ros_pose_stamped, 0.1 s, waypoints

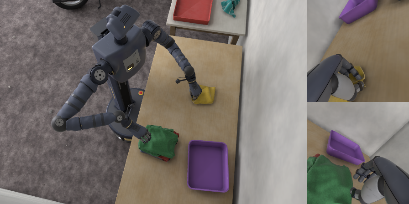R 457 -253 972, 30 7 -95, 93 22 31, 20, tips 15 29 124, 21 65 126, 4 65 125, -13 64 121, -27 66 109. L 465 233 795, 6 -2 -100, -94 33 -6, 0, tips 15 -39 122, 17 -56 123, 7 -45 63, -10 -43 56, -22 -42 51. Base. Camera 837 -553 2382, -32 32 -89, 74 67 -2
right_pose: {position: {x: 0.4574, y: -0.2529, z: 0.9722}, orientation: {x: 0.612, y: 0.775, z: 0.121, w: 0.098}}
right_gripper: {position: 0.0203}
right_thumb: {thumb_x: 0.0150, thumb_y: 0.0294, thumb_z: 0.1241}
right_index: {index_x: 0.0211, index_y: 0.0645, index_z: 0.1256}
right_middle: {middle_x: 0.0040, middle_y: 0.0649, middle_z: 0.1254}
right_ring: {ring_x: -0.0128, ring_y: 0.0645, ring_z: 0.1212}
right_little: {little_x: -0.0275, little_y: 0.0665, little_z: 0.1089}
left_pose: {position: {x: 0.4654, y: 0.2325, z: 0.7949}, orientation: {x: -0.577, y: 0.816, z: -0.026, w: 0.019}}
left_gripper: {position: 0.0000}
left_thumb: {thumb_x: 0.0153, thumb_y: -0.0393, thumb_z: 0.1218}
left_index: {index_x: 0.0166, index_y: -0.0560, index_z: 0.1234}
left_middle: {middle_x: 0.0067, middle_y: -0.0449, middle_z: 0.0626}
left_ring: {ring_x: -0.0097, ring_y: -0.0428, ring_z: 0.0561}
left_little: {little_x: -0.0217, little_y: -0.0421, little_z: 0.0512}
base: {forward: 0.0000, left: 0.0000, turn_left: 0.000}

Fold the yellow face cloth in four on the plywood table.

right_pose: {position: {x: 0.4581, y: -0.2525, z: 0.9719}, orientation: {x: 0.610, y: 0.777, z: 0.121, w: 0.098}}
right_gripper: {position: 0.0208}
right_thumb: {thumb_x: 0.0148, thumb_y: 0.0289, thumb_z: 0.1242}
right_middle: {middle_x: 0.0040, middle_y: 0.0648, middle_z: 0.1254}
right_ring: {ring_x: -0.0128, ring_y: 0.0641, ring_z: 0.1216}
right_little: {little_x: -0.0281, little_y: 0.0664, little_z: 0.1098}
left_pose: {position: {x: 0.4656, y: 0.2328, z: 0.7927}, orientation: {x: -0.577, y: 0.816, z: -0.023, w: 0.017}}
left_thumb: {thumb_x: 0.0193, thumb_y: -0.0663, thumb_z: 0.1087}
left_index: {index_x: 0.0226, index_y: -0.0280, index_z: 0.1084}
left_middle: {middle_x: 0.0066, middle_y: -0.0439, middle_z: 0.0639}
left_ring: {ring_x: -0.0098, ring_y: -0.0429, ring_z: 0.0559}
left_little: {little_x: -0.0214, little_y: -0.0422, little_z: 0.0511}
